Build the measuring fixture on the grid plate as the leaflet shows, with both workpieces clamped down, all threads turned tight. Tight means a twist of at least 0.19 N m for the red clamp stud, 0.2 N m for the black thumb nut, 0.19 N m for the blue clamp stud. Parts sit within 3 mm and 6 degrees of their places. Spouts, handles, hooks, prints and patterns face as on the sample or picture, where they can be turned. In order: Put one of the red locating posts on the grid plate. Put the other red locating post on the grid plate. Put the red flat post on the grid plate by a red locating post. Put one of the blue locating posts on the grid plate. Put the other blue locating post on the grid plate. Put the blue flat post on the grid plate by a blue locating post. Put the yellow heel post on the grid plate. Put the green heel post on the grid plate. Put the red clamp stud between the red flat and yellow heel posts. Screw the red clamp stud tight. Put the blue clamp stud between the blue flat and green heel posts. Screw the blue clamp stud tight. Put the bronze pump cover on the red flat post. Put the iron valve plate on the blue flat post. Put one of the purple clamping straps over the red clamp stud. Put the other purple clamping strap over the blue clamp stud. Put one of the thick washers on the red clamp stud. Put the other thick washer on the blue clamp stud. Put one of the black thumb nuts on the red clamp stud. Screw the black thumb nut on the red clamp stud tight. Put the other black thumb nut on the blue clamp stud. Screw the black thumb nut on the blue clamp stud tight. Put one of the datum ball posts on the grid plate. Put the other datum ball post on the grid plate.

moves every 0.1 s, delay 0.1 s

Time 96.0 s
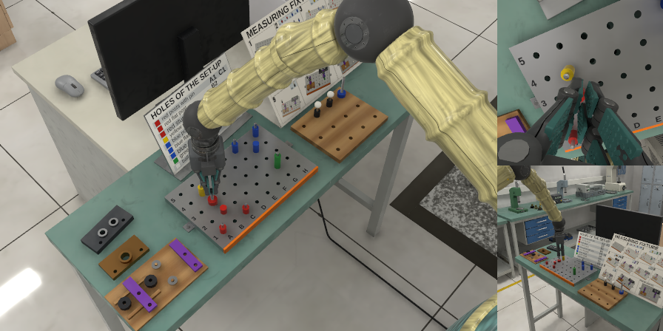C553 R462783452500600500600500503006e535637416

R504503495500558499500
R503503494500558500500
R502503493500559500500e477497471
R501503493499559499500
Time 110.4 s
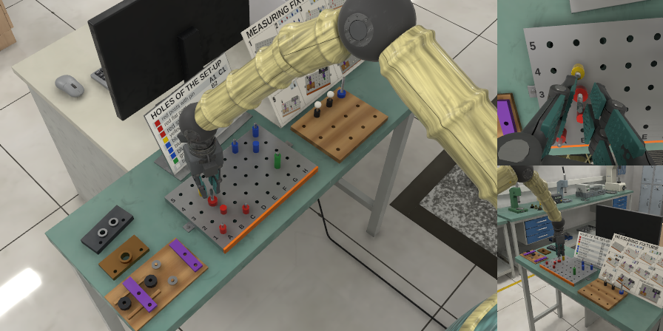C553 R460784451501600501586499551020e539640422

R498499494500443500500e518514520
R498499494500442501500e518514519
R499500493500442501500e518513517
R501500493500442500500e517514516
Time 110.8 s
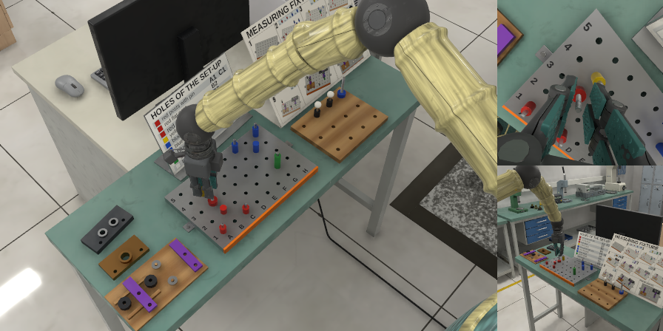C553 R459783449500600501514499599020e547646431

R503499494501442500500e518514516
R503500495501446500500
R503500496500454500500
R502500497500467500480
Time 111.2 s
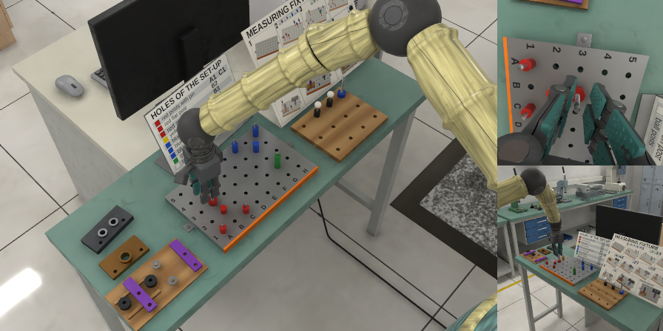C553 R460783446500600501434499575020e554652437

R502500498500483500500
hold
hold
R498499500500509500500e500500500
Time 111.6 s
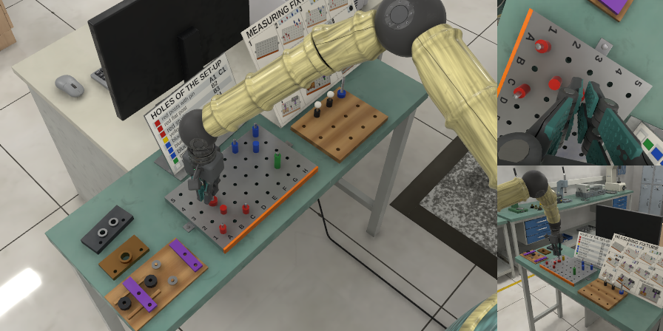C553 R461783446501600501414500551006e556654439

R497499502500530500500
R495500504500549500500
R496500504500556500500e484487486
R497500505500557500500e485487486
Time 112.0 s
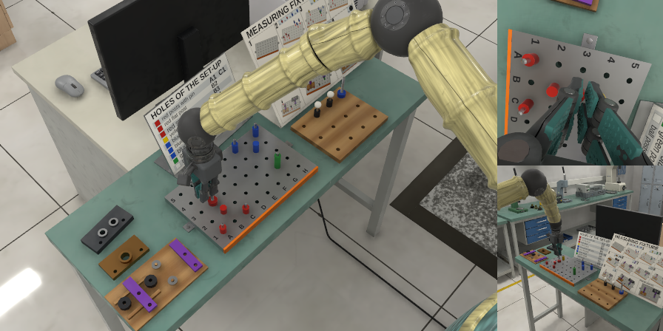C553 R459783447501600500442500582006e553652436

R499500505500558500500e483486484
R500501505500558500500e482485482
R501501504500557499500e482485481
R502501503500558499500e481486480
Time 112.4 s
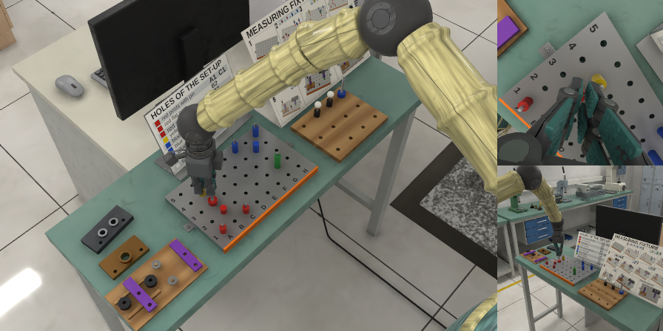C553 R459783450500600500526500597006e547646430

R503501502500558500500
R504501501500558500500
R504502499500559499500e480488477
R504502498499559499500
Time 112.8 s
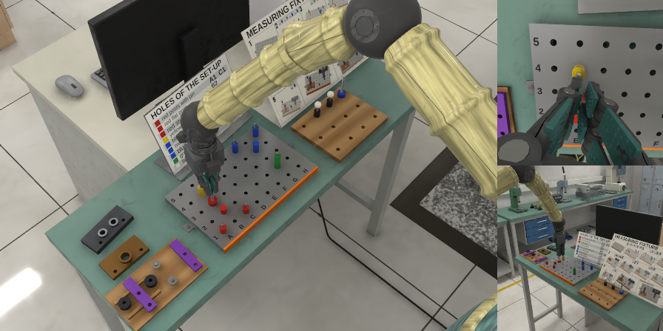C553 R461783452500600500591500541006e539639421

R504502496499559500500
R504502495500559500500
R503502493500559499500
R502502492500559499500e477495472
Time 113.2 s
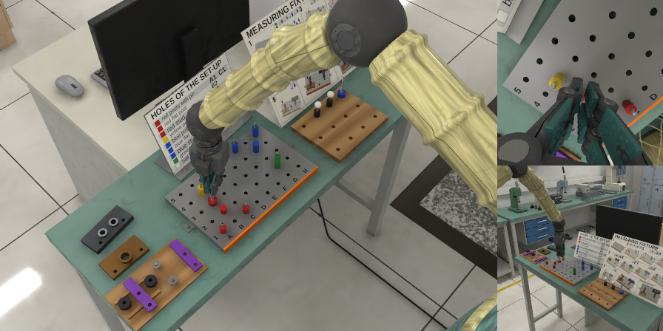C553 R464783452500600500589500455006e530635411

R501502492500558500500e478497473
R500502492500557500500
R498502491500557500500
R497502492500555500500
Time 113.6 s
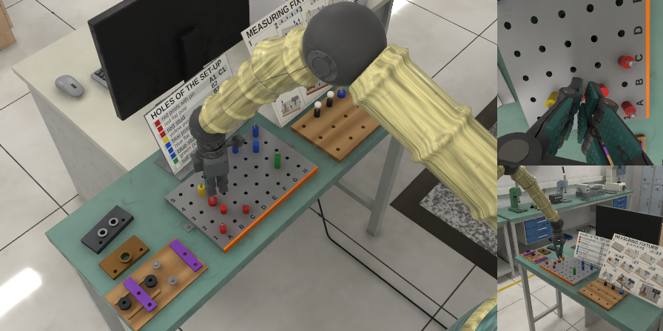C553 R466783449500600500521500402006e521632398

R497502493500548500500e481505475
R497502495499536500500
R498502497499519500500
R500502498
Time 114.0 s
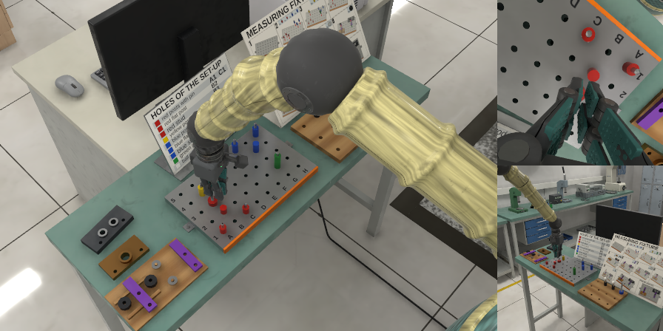C553 R465783447500600501452501412006e512633387

hold
hold
R500502498500499500525
hold
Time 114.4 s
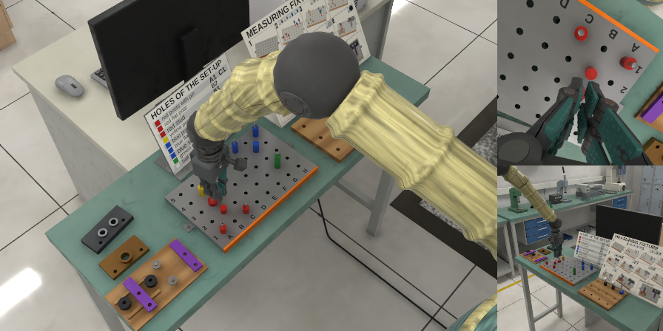C553 R465783447500600501447501415006e512633386

hold
R501500501
R501500501499493500500
R500498503499471500500
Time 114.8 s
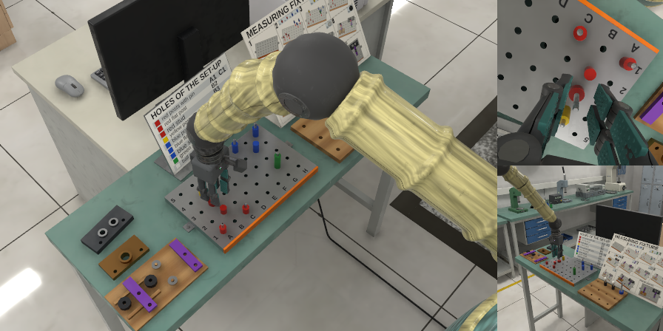C553 R464784447500600501448501415031e512634386

R498497504500451500500
R498498505500444500500
R497500504500444501500e522500531
R496500504500444501500e523501531
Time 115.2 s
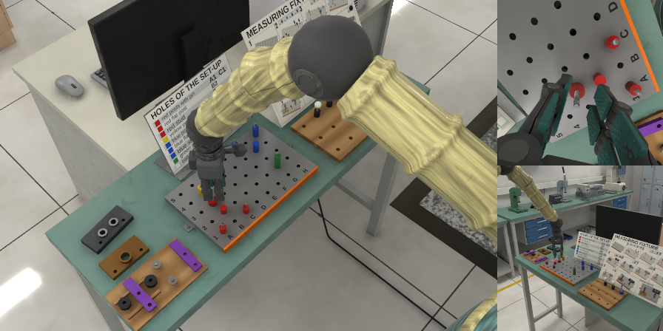C553 R464783448501600500508500400031e518633395

R496499503500443500500e522503530
R496499501500443500500e522504528
R496500500500443501500e522506527
R496500499500443501500e521507526
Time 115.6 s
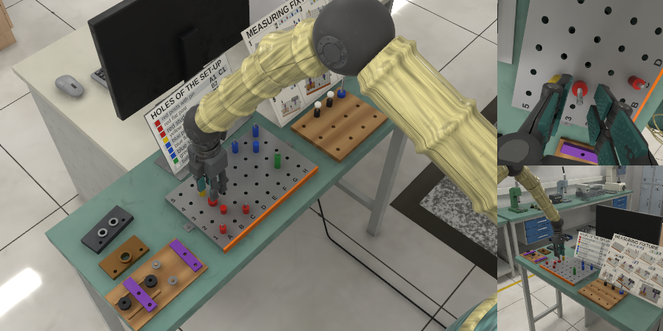C553 R463783450501600500581500441031e528634408

R497499498500443500500e521508525
R498499498501443500500
R499499498501443500500
R500499497500443500500e523511525
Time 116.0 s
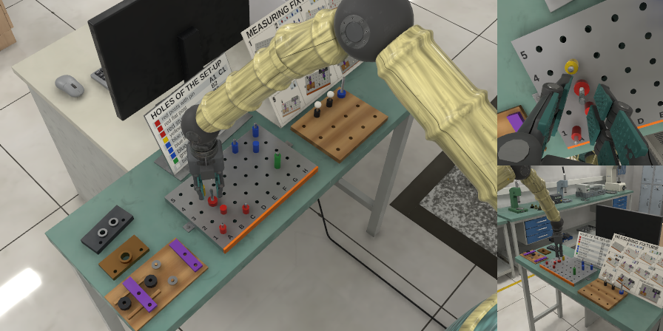C553 R461783449500600501597499524031e537637418

R501500497500445500500
R501500499500453500500
R501500499500465500500
R501500499500482500500
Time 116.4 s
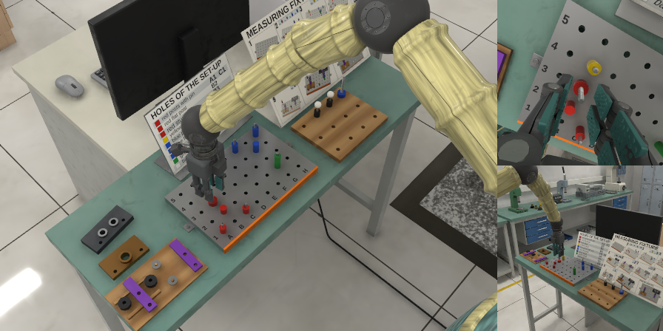C553 R462783449500600501550499587031e545642427

R500500499500495500500
hold
hold
hold
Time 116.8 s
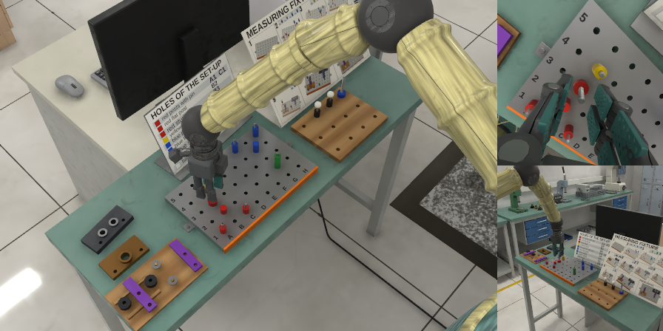C553 R462783448500600501535499594031e547643429

hold
hold
R501500500
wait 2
R501502500
R501506501
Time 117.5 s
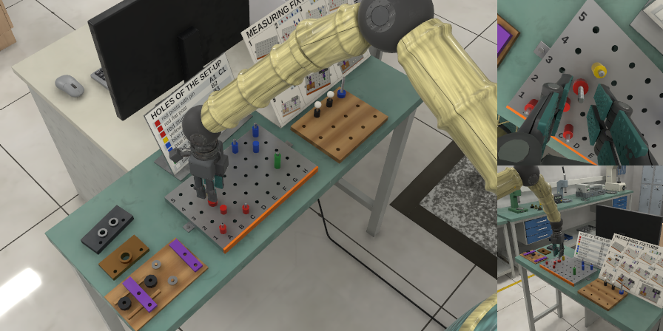C553 R462783449500600501535499594031e547643429

R501513501e500510504
R500518500
R500521500
R500519499
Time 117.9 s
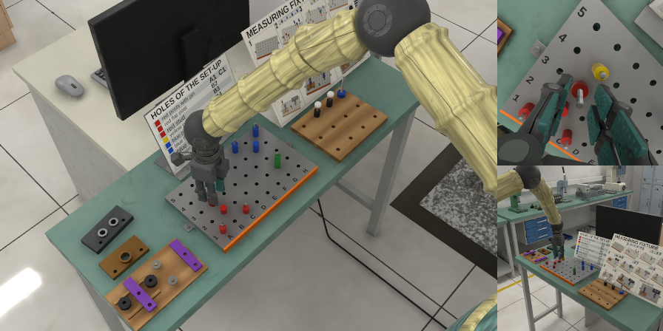C553 R462788449500600501535499594031e546647430

R500514499
R500509499500500500469
R500505500
hold
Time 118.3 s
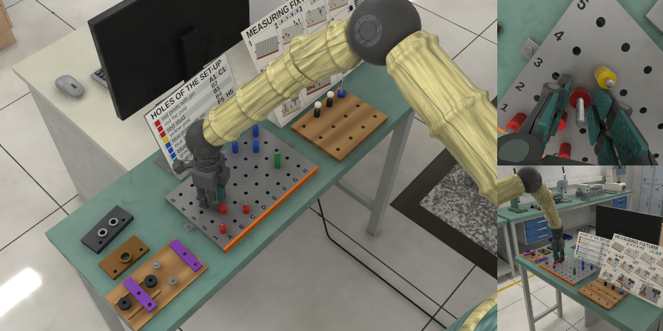C553 R462795449501600501535499594030e544651430

hold
R500500500500503500500
R500500500500517500500
R500500500500531500500
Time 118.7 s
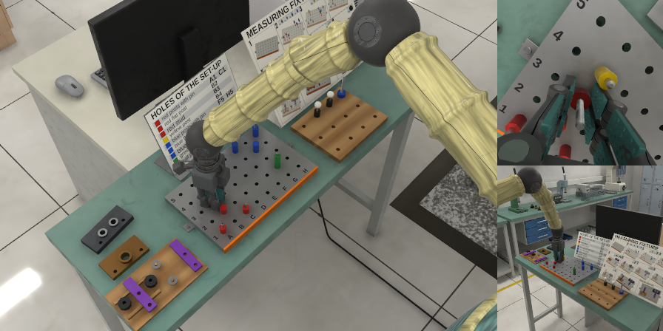C553 R462795449501600500537499593022e544651430

R500500500500538500500e488492488
R499500500500539500500
R500500500500535500500
R500500500500527500500
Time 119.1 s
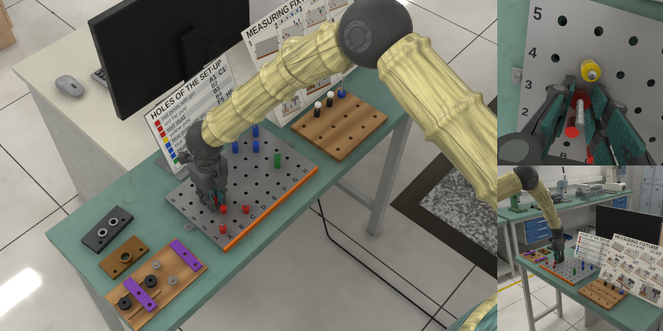C553 R462795449500600500578500563023e539648425

R500500500500518500500
R500500500500511500500
hold
hold
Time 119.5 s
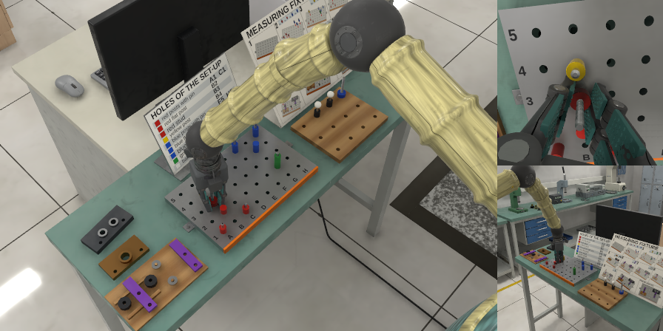C553 R462795449500600500593500538022e535646422

R500500500500501500510
R500500500500501500509
hold
hold
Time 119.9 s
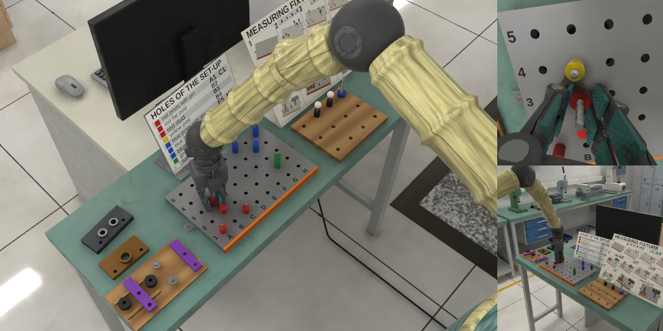C553 R462795449500600500593500537031e535646422

R500498499
R500492499
R500483500
R501468501e512479499
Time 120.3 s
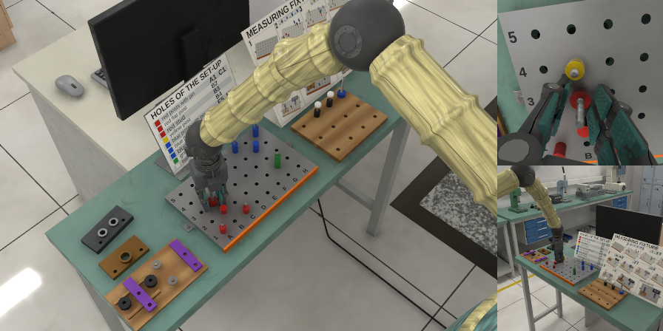C553 R462794449500600500593500536031e535645421

R503458503e517472499
R511459512500498500500e522474503
R520468521500497500500e528480509
R528478530500496500500e532487515
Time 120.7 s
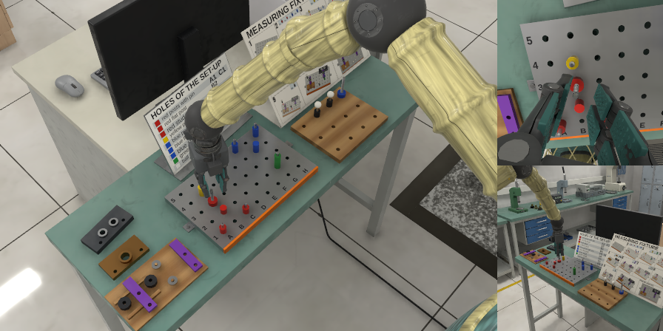C553 R465778451500600501593500537031e542634421

R533486535500496499500e533493518
R536491537500496499500
R536494537500495500500
R535496537500495500500
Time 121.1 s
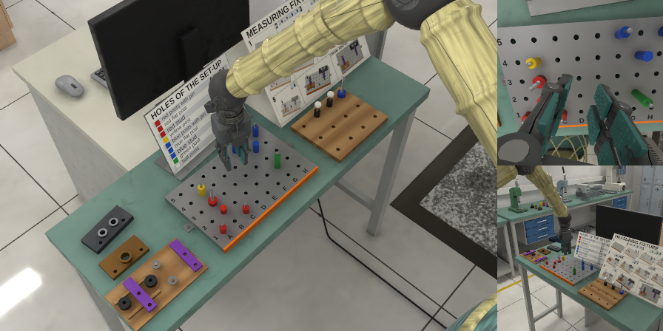C553 R479771466501600501590499543031e557630428

R537497538500495500507
R537497538500495500500e534506518
R536498537500496499500e532508517
R535499537501496499500e530509515
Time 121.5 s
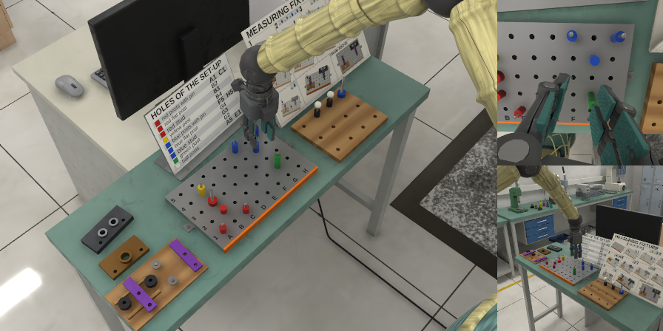C553 R495770482500600500587500550038e572632436

R536500538501495500500e530509514
R535500537500495500500e529510513
R536500538500496500500e528512513
R536501538501496500500e527513512
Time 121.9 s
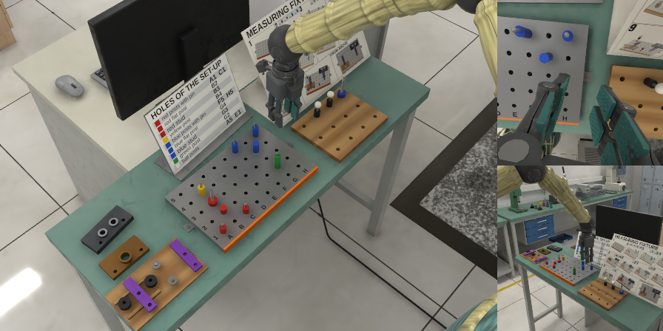C553 R511769499500600500583500556038e586636443

R536502537501495499500e526514511
R536501537500495499500
R536501538500495500500
R536502537501495500500
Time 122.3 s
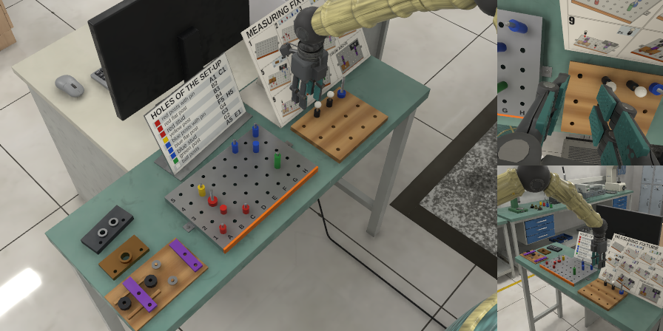C553 R527770515501600500579499562038e598642448

R536503537501496500500
R535503537501496500500
R535504536501495499500e517522508
R531504531501496499500
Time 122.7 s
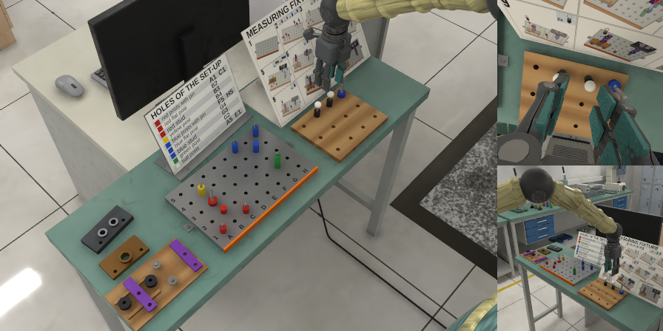C553 R543771532500600500574500567038e606650451

R525506525500497500500
R514507515
R505508505
hold
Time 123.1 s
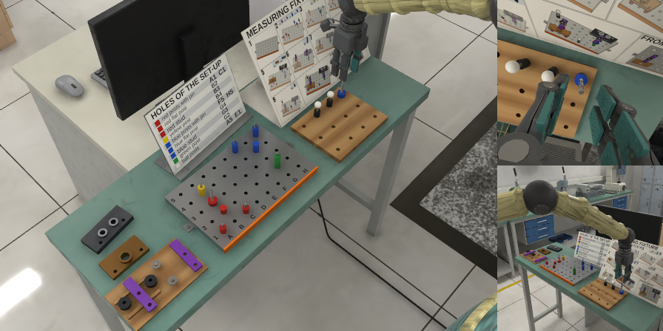C553 R554774543500600500571500571038e611659454

hold
R500499499
hold
R500501499
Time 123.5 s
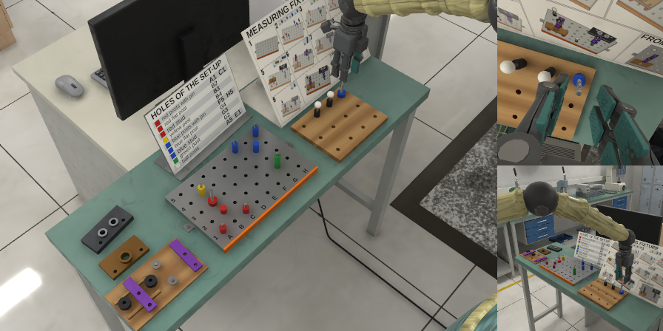C553 R555775543500600500571500571038e610659454

R499505498501499499500
R499510498
R498516498
R499521499
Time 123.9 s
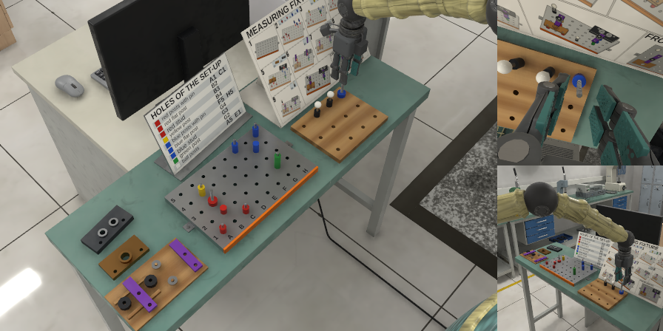C553 R555778543501600501570498571038e609660454

R499523500
R500524499
R499523499
R500522499
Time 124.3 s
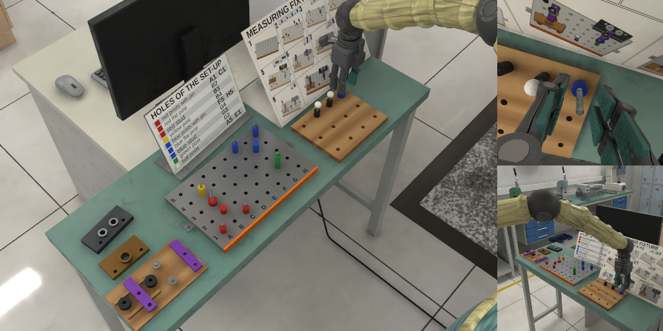C553 R554788543501600501570498571038e607667455

R500516499e500513502
R500509499
R500503499
hold
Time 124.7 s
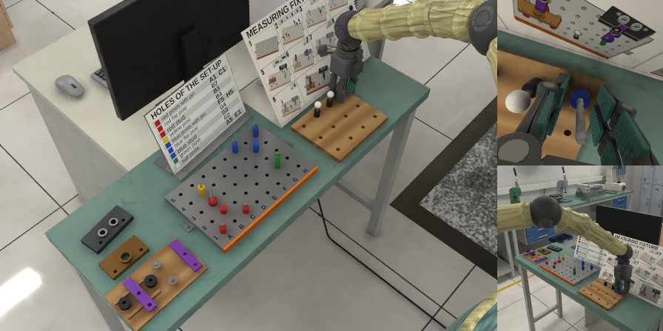C553 R554796543501600501570498571038e606672456

R499499499500500500462
hold
hold
hold
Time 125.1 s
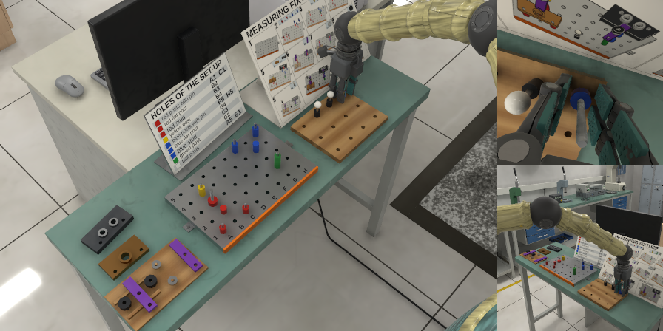C553 R554796543501600501570499571024e606673456

R500497500
R500490500
R499481499
R497466497
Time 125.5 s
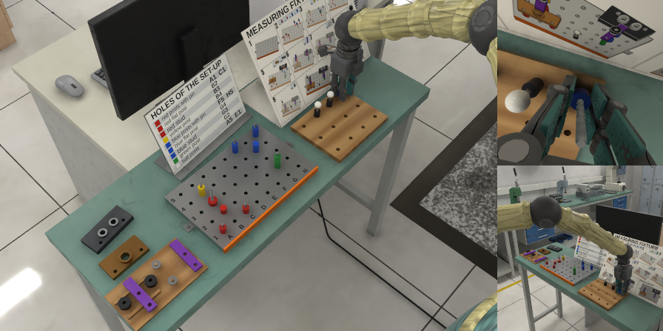C553 R554795543501600501570499571022e606671456

R494455493500499500500
R486457484500498500500
R476466474500497500500e501468492
R468476467499495499500e495473492
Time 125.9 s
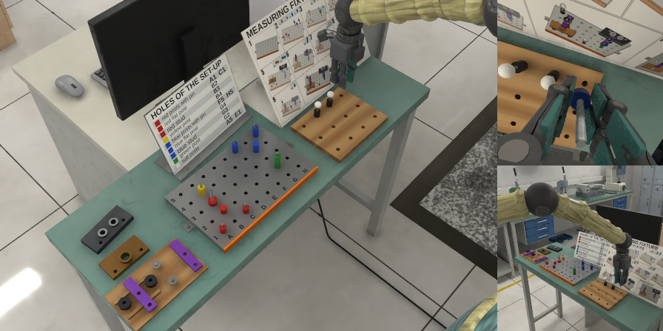C553 R551779540501600501569499572022e609658454

R464484463499495500500
R462490461499495500500
R463493460500495500500
R463496459500495500500e483485493
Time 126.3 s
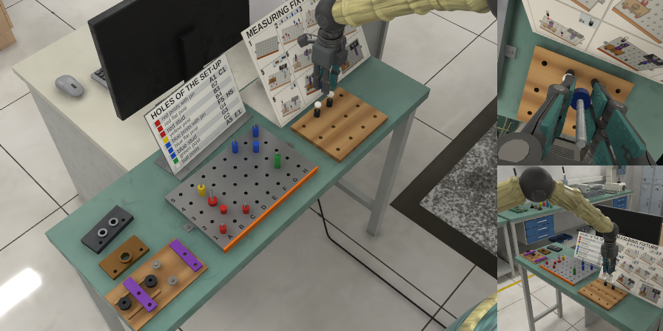C553 R536771525501600501564498577022e604647450

R462497460499494500500
R463500461499494500500
R462502460499495500500
R462505460499495500500e476495493
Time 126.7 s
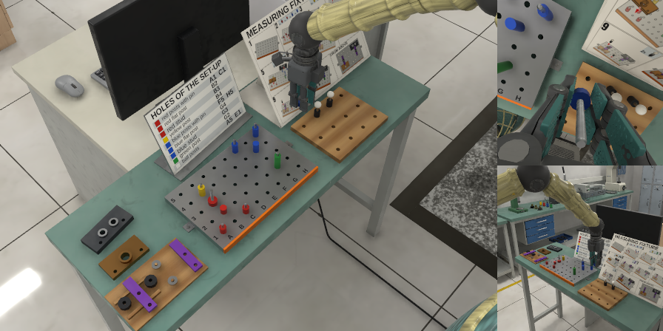C553 R520770507501600501557498582022e595641447

R463508461500495501500e474499494
R466515463500495501500e473502494
R470522467500495500500e472508496
R479531478500497500500
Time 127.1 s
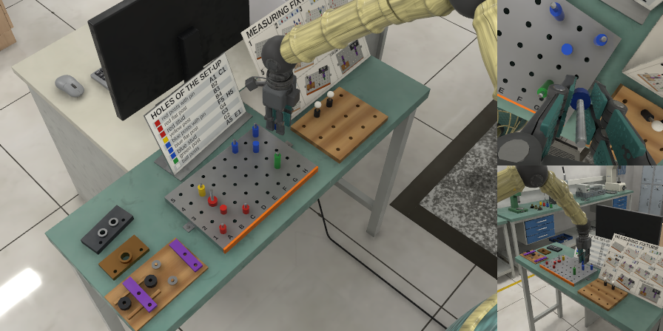C553 R504774491501600501550499586022e583639444

R488536488
R496531495
R499518499500499501500
R501508499
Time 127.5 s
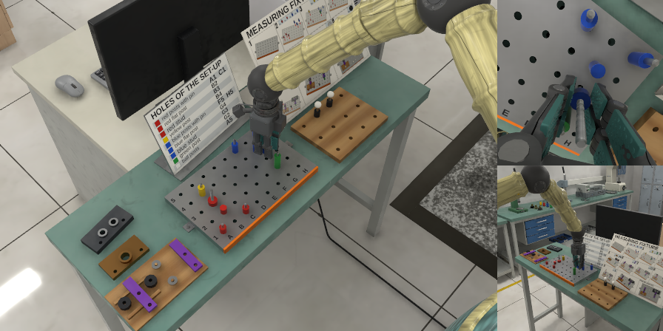C553 R498789484501600501548499588022e574647444

R501502499500500500500
hold
hold
R499502500
